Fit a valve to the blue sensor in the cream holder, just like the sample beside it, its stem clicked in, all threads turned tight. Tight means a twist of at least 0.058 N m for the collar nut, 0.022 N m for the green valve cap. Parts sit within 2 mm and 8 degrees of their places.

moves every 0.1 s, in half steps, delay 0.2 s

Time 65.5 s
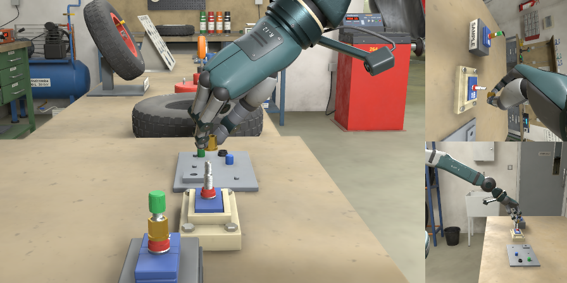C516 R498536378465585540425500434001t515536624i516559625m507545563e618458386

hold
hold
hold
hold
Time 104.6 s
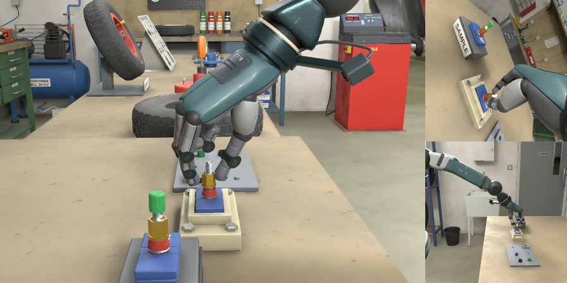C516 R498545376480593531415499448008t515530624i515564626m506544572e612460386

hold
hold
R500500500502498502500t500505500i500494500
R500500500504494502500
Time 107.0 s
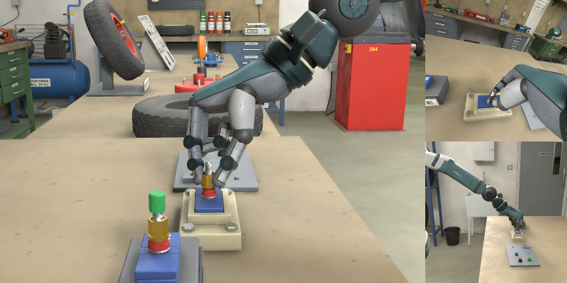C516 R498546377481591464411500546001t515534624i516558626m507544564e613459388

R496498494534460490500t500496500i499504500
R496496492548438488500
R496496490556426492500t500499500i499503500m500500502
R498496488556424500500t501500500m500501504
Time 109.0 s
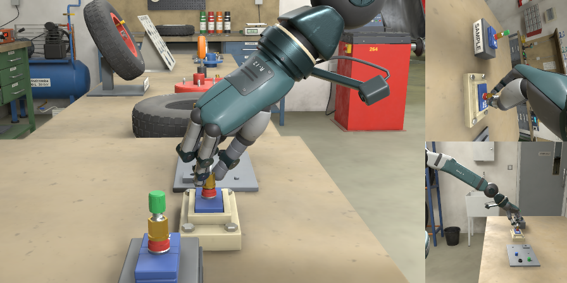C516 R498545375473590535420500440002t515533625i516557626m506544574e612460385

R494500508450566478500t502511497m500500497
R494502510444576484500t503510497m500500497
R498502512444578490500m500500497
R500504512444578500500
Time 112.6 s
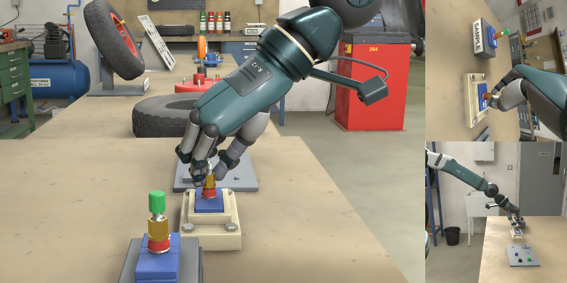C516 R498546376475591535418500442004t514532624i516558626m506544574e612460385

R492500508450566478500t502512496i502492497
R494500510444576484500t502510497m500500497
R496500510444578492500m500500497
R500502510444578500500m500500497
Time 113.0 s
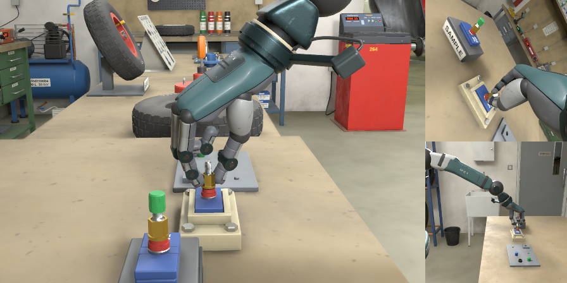C516 R498546376498600508402499482001t514535624i517558625m506544571e609461386

R504504510444576506500m500500497
R506504510448566512500
R506506508456552516500m500500497
R504504506474530512500
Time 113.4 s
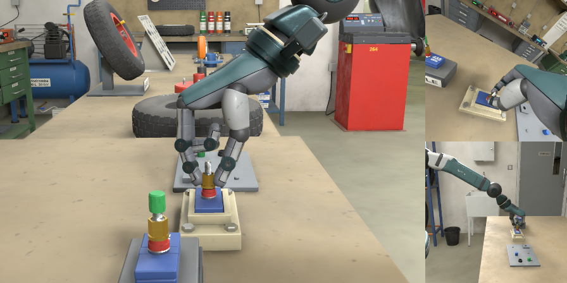C516 R498546377489595471406500535001t514535624i517558625m506544568e612460388

hold
Rt503509497i500492497m500500497
hold
hold
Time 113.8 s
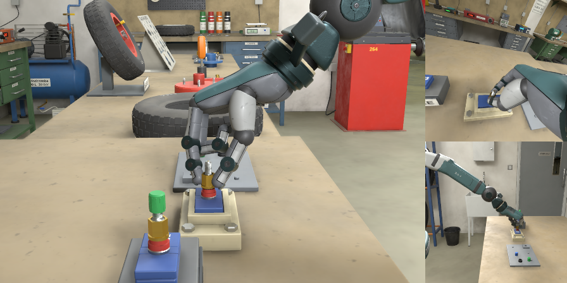C516 R498546377480590462412500547001t515535624i517558625m506544565e614459388

hold
R498500498502498498500t501507498i501494498m500501499
R498498498506494496500t500502499i500498499m500501500
R498498498512488494500t500499500i500501500m500500501
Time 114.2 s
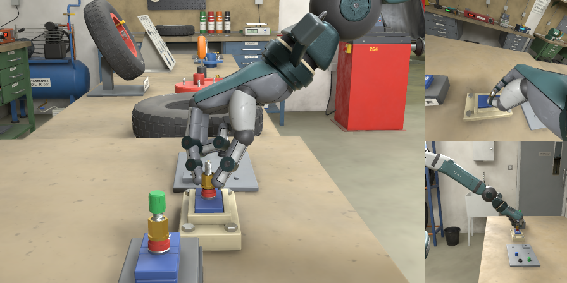C516 R498546377480591463411500546001t515535624i516558625m506545563e613459388

R498498496518478492500t500498500i500503500m500499501
R496496494534458490500t500498500i500502500
R494496492548438488500t500499500
R496496490556428492500
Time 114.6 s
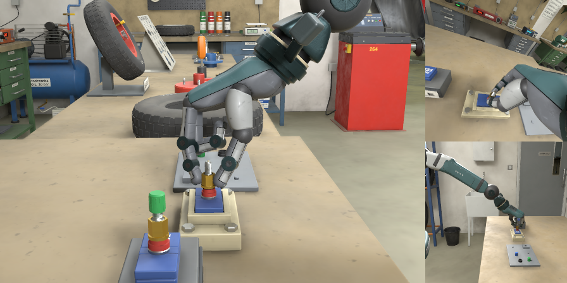C516 R498546377491596474405499530005t515533624i516561625m506544564e611460388

R498498488556424500500
R502496488556422508500
R506498488554424514500
R508500490550432520500
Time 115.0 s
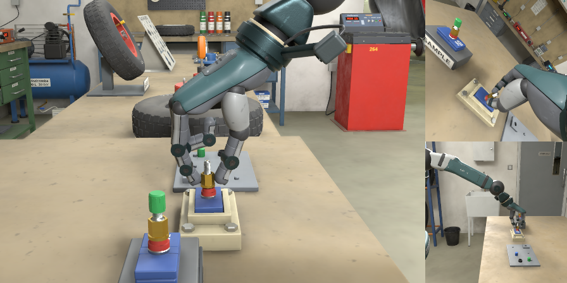C516 R498546376496599512403499476005t515532624i516561625m506544564e609461386

R508502492544444524500
R504502496526466516500
R502502498510488506500t500499500m500500501
R500500500i500501500m500500502
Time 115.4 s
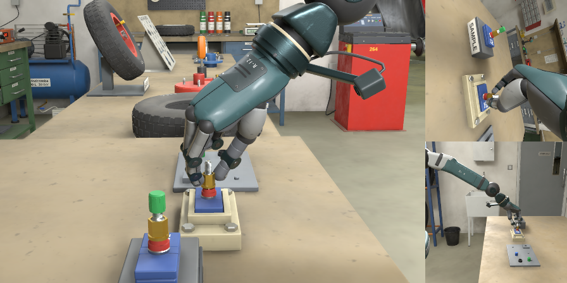C516 R498545376473589536420500440005t515532624i516561625m506544564e613460385

R500500500500500500500
Rm500499505
Rt500504501i500498501m500500509
R500500500502498502500m500500508
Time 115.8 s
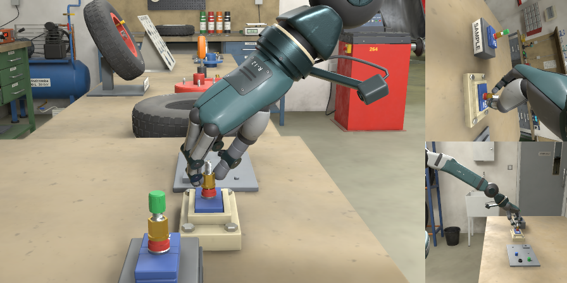C516 R498546376472589536420500439007t515531624i516562625m506544567e613460385

R500500500504496504500t500505500
R500500500502498502500t500500499i500495500
R500502500496506496500t500501500i500497500
R498502502486516490500t500506498i500495498m500500499
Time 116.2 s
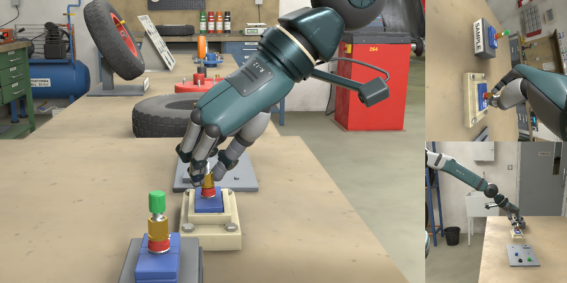C516 R498545376470588537422500438003t515534625i516560626m506544574e613459385

R496502504476528486500t501512497i501493497m500500497
R494500506462548480500t502514496i502491497
R492500508450566478500m500500497
R494500510444576482500t502511497m500500497
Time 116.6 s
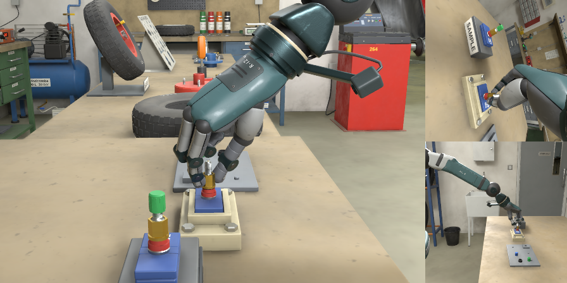C516 R498546376486596526410499456001t514535624i516558625m507544572e610460386

R496502510444578490500i501491497m500500497
R500504512444578500500m500500497
R502504512444576508500
R504506510448566514500m500500497
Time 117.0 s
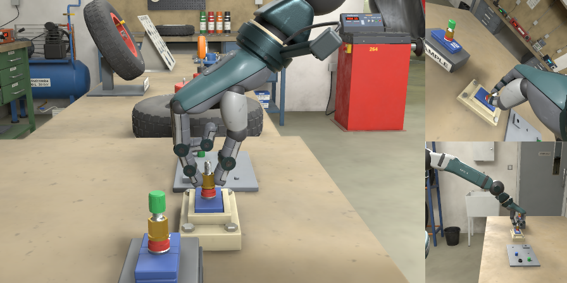C516 R498546376498599488401500511001t514535624i516558625m507544569e609461387

R506506508456552514500
R504504504474530510500
Rm500500497
hold
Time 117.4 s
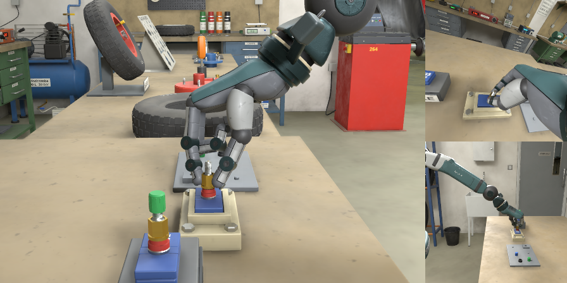C516 R498546377481591463412500547001t514535624i516558625m507544566e613459388

hold
R498502500504496498500t501506499i500495499
R498500500506492496500t499500500i500499500m500500502
R498500498512488496500t500498500i500502500
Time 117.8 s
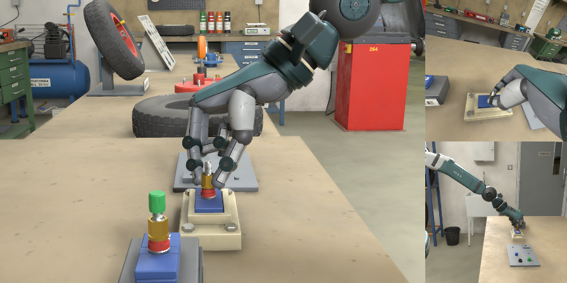C516 R498546377481591463411500546001t515535625i516558625m507544564e613459388

R498500498518480494500t500496500i500504500
R496496494534460490500i500504500
R494494490548438488500
R494496488556426492500t500498500m500499503
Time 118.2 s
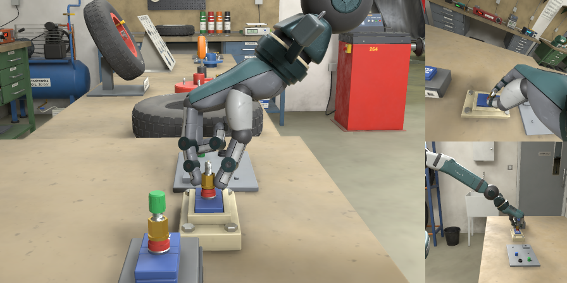C516 R498546377491596474405499531006t514531625i516562626m507544566e611460388

R498498490556424498500m500498504
R502496490556424508500t501499500m500498504
R506498488554424514500m500499504
R508502490552432520500
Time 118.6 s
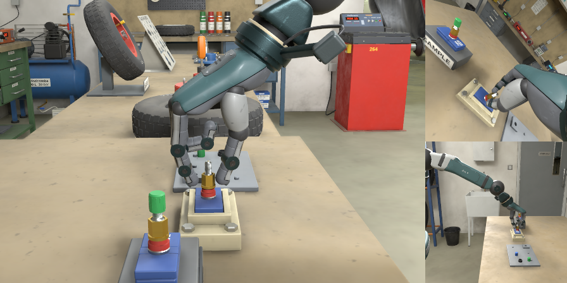C516 R498546376496599512403499476008t514530625i516563626m507542569e609461386

R508502492544444524500i499500500
R506502496528466516500m499501502
R502500498
hold
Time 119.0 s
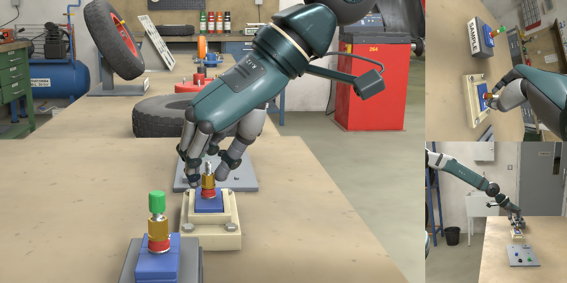C516 R498546376473589536420500440008t515530625i515564626m507542572e613460385

Rm500501501
R500500500500500502500t500507500i501493500m500501501
R500500500502496504500
R502500500504496504500i501493500
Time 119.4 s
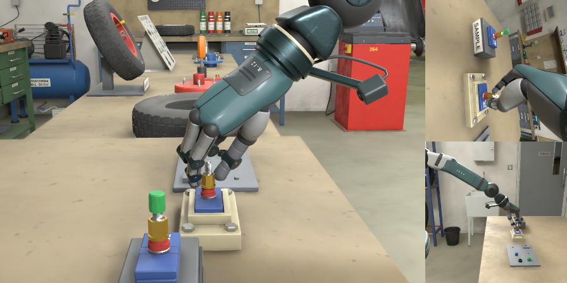C516 R498546376472589536420500439007t515531625i515563626m506543573e613460385

R500500500500498500500t500502499i501495499
R498502500496506496500t500506498i501493498
R496502502486516490500t501510496i502490496m500500497
R496502504476528484500t501514496i501489496
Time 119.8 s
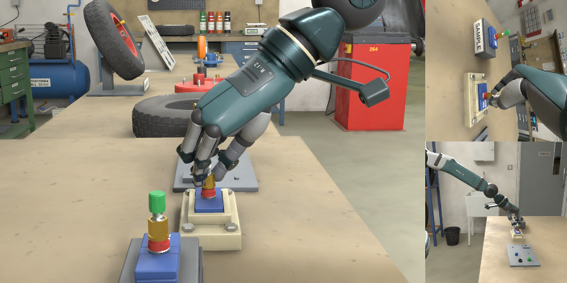C516 R498546376472589536421500439002t515533625i516558626m506544574e613460385

R494500506462548480500i502489496m500500497
R494500508450566478500m500500497
R494502510444576484500t503512496m500500497
R496502510444578490500m500500497
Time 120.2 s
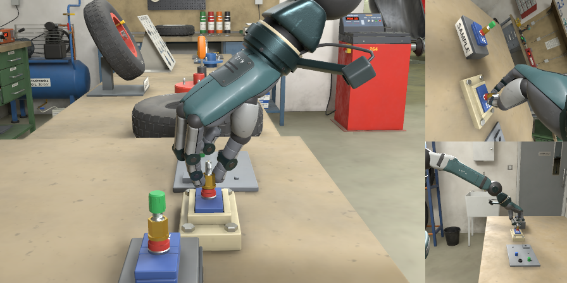C516 R498546376493598518405499468001t514535625i516557626m506544570e609461386

R502504510444578500500
R504506510444576506500m500500497
R506506510448566512500
R506506508456552516500
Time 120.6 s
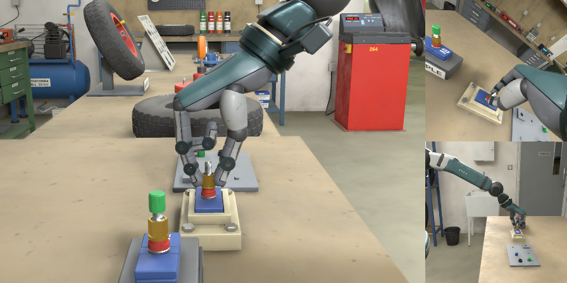C516 R498546377494598479403500524001t513535624i517558626m506544567e610460387

R504504504474530512500t504512497i501489496m500500497
hold
hold
R500502500m500501499
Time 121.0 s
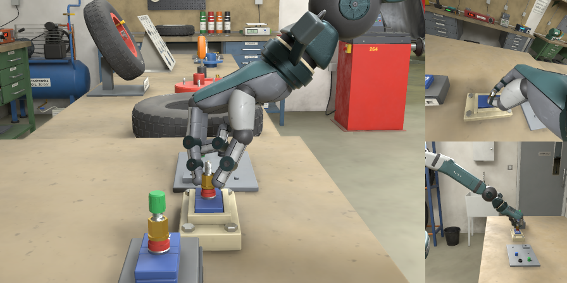C516 R498546377480590462412500547001t514535624i516557626m506544564e613459388

hold
Rt503509497i501492497
R500502498504496498500t501503499i501497499
R498500498506492496500t500499500i500501500m500499500
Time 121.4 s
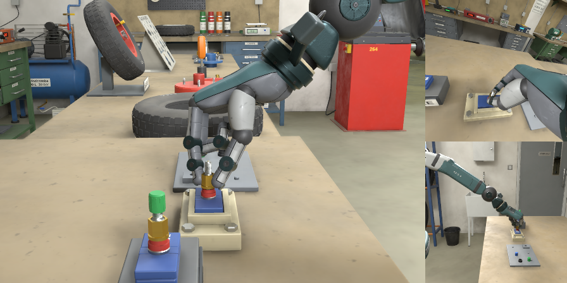C516 R498546377480590462412500547001t515535625i516558626m506545563e614459388

R498500498512488494500t499497500i500503500
R496498496518480494500t499495500i499505500
R496496494534458490500t500495500i499506500m500501504
R494496490548438488500t500497500i499504500m500499504
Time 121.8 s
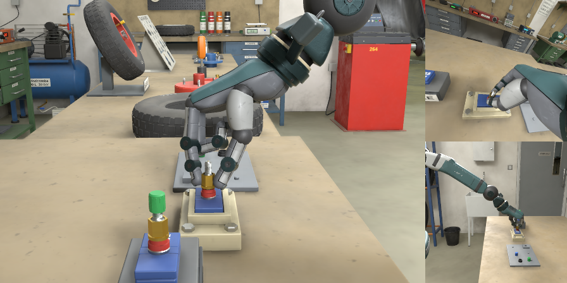C516 R498546377487594468408500539005t515532625i516561626m506544563e612460388

R496496490556428492500t501500500i500501500m500499508
R498496490556424500500
R502496488556422508500m500500505
R506500488554424514500
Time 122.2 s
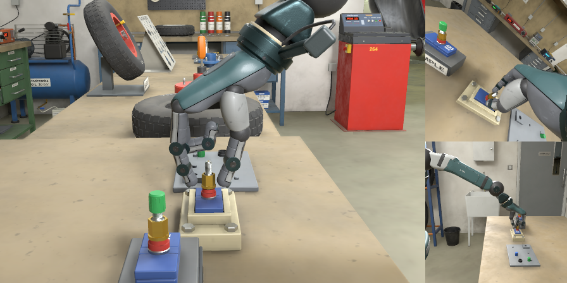C516 R497546377499600503400499490009t515530625i515565626m506543570e609461387

R508502490550432520500m500500502
R508500492544444524500m500500502
R506502496526466516500
R502500498510488506500
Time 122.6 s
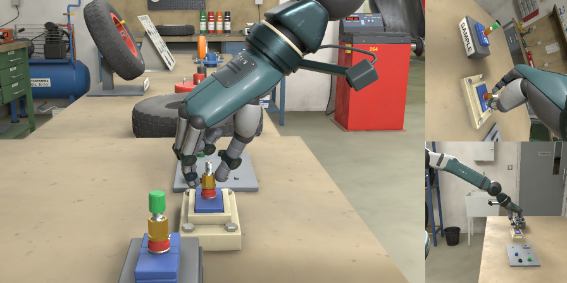C516 R498546376477591533417500444008t515530625i516564626m506543573e612460386

hold
hold
R500500500
hold
hold
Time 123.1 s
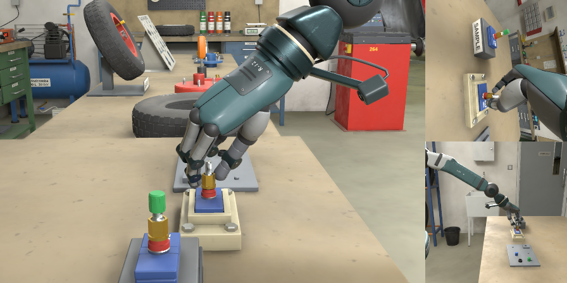C516 R498546376473589536420500440008t515530625i516564626m506543574e613460385

R500500500502498502500t500506500i500494500
R500502500504496504500
R500502500500500500500i501493500
R500500500494508494500t500500499i501493500
R496502502486518490500t500504499i500496499
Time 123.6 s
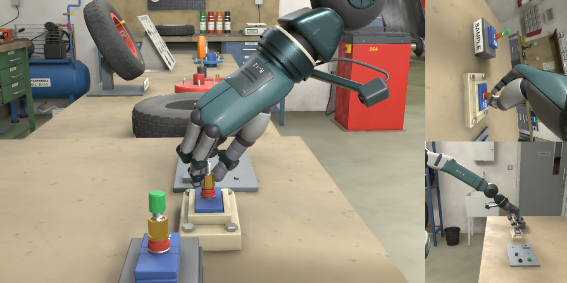C516 R498546376471589537421500439002t515534625i516559626m506543574e613459385

R494502504476530486500t501508498i501493497m500500498
R494502506462548482500t502514496i502491495m500500497
R494500508452564480500i502490496m500500497
R496500510446574484500m500500497
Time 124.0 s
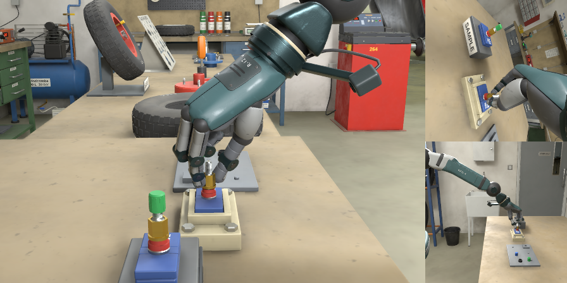C516 R498546376487596525409499458001t514534625i516557625m506543572e610461386

R498502510444578490500t503511497m500500497
R500504510444578500500m500500497
R502504510444574508500m500500497
R506504510450564512500
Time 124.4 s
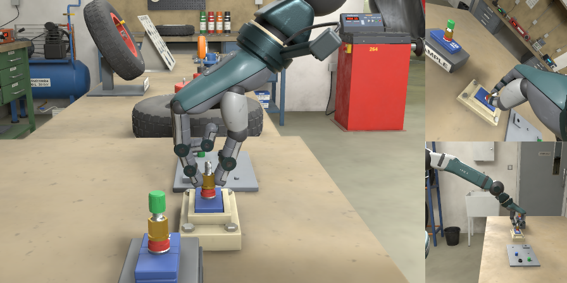C516 R498546376498599488401500512001t514535624i516558625m507543569e609461387

R506506508458550514500m500500497
R504504504474530510500
Rt503511497m500500497
hold
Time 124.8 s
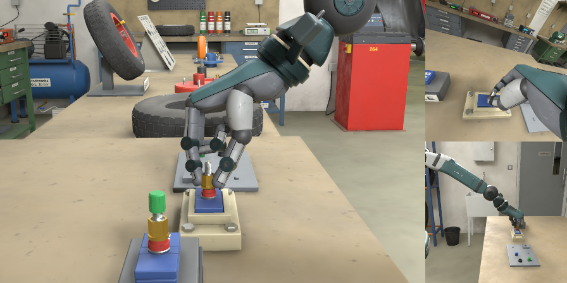C516 R498546377481591463412500547001t514535624i516558626m507543566e613459388

R500502500
Rt503508498i501492498m500501499
R500502500504496500500t500503499i500497499m500501500
R498500498506492498500t500499500i500501500m500500501
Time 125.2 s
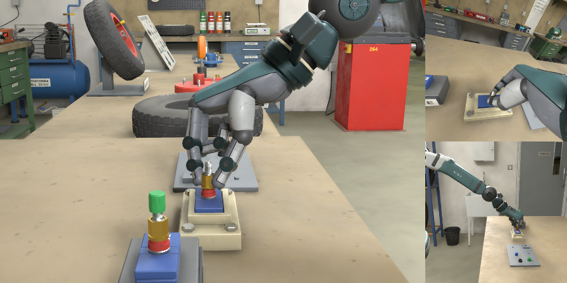C516 R498546377480591462412500547001t515535624i516558626m507544564e613459388

R498500498512488494500t500497500i500503500
R496498496518480492500t500495500i500505500
R496496494534460490500
R494494490548438488500t500498500m500500502
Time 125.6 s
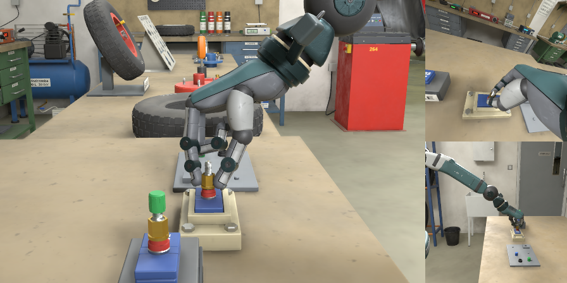C516 R498546377487594468408500539005t515532624i516561626m507544565e612460388

R496496490556428492500i499501500m500498504
R498498490556424500500m500500507
R502496488556422508500
R506498488554424514500
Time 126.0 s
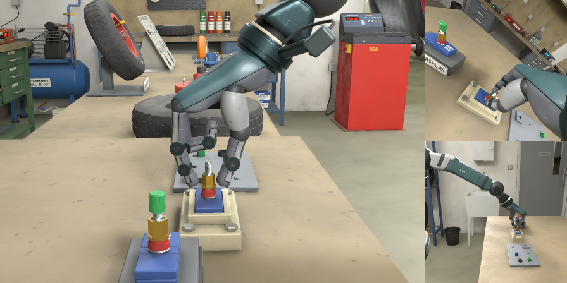C516 R498546376499600503400499490008t515530624i515564626m507542569e609461387

R508502490550432520500m499500502
R508502492544444524500m499500502
R504502496526466516500
R502500498510488506500m500500502
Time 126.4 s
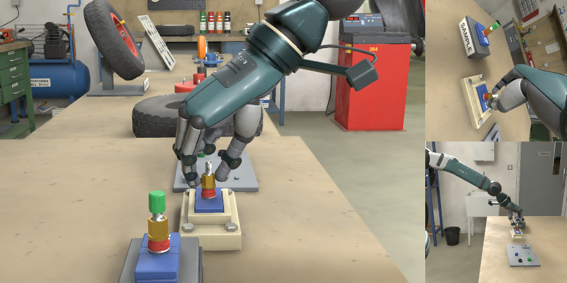C516 R498546376477591533417500444008t515530624i515564626m506543573e612460386

hold
R500500500
R500500500500500500500t500505500i500494500
R500500500502498502500
R500500500504496504500t500505500i501493500
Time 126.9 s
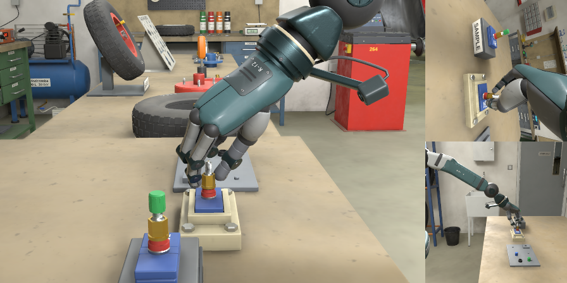C516 R498546376473589536420500440008t515530624i515564626m506543574e613460385

R500500500502498500500t500501500i501493500
R500502500496506496500t501503499i501496499
R498502502486516490500t501508498i501493497m500500498
R496502504476528486500t502513496i502490495m500500497
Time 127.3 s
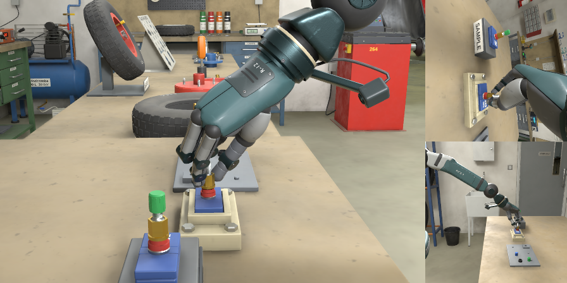C516 R498546376472589537421500439003t515533625i516558627m506543574e613460385

R492502506462548480500m500500497
R492500508450566478500t502513496i502489496m500500497
R494502510444576484500t502512497m500500497
R498502510444578492500m500500497
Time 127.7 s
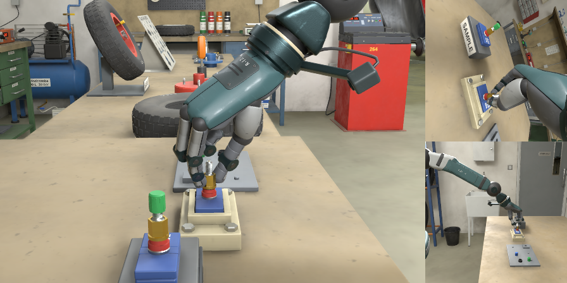C516 R498546376490597522407499462001t514534624i516557625m506543572e609461386

R502504512444578500500m500500497
R504506512444576506500
R506506510448566512500m500500497
R506506508456552514500
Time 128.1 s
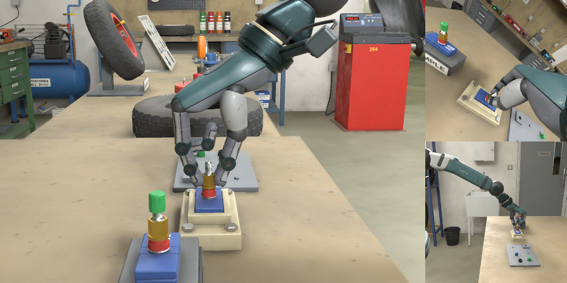C516 R498546377496599483402499518001t514535625i516557625m506543568e610460387

R504506504474530510500t504511496m500500497
hold
hold
Rt503511497m500501498
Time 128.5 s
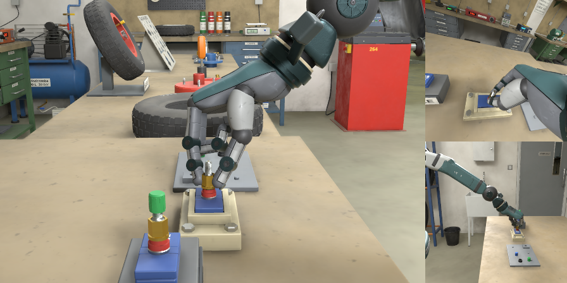C516 R498546377480590462412501547001t514535624i516557625m506544565e613459388

Rt502509498i501492498m500501499
R500500498504496500500t501503499i500497499
R498500498508492498500t500499500i500501500m500499501
R498500498512486494500t500497500i500503500
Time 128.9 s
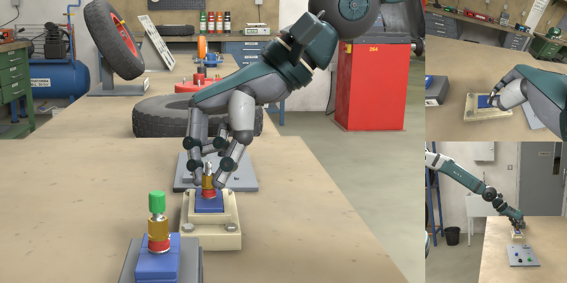C516 R498546377480590462412500547001t515534624i516557626m506544563e613459388

R498498496518478492500t500496500i500504500
R496496492534458490500
R494496490548438488500t500499500i499503500m500500502
R496496490556428492500
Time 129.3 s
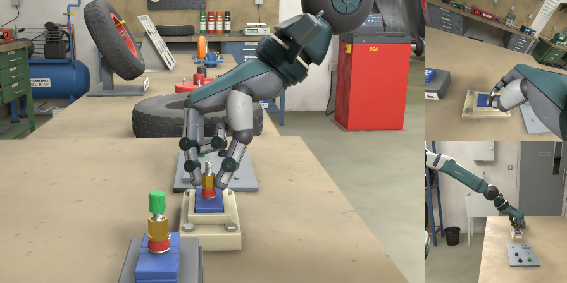C516 R498546377489595471406500535006t514531624i516561626m506543564e611460388

R498498490556424500500m500500506
R502496488556422508500t501500500
R506500488554424514500
R508502492550432520500m500500502
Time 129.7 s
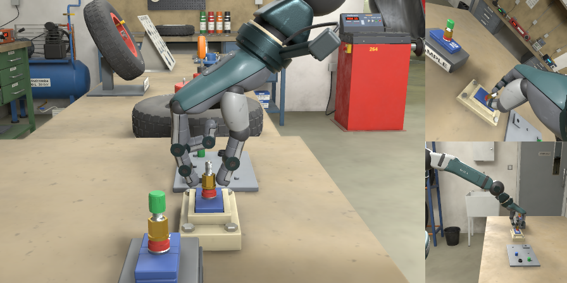C516 R498546376498600508401499483008t515530624i516563626m506543568e609461386

R508502492544444524500m500500502
R504500494526466516500m500500502
R502500498510488506500m500500502
Rm500500502
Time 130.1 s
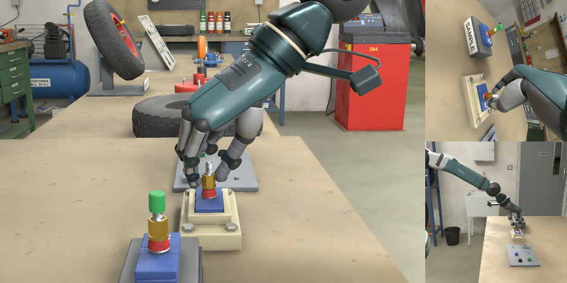C516 R498546376474590535419500441008t515530624i516563626m506543572e612460385

R500500500
R500500500500500500500t500505500i501494500
R500500500502498502500
R500500500504496504500t500505500i501494500
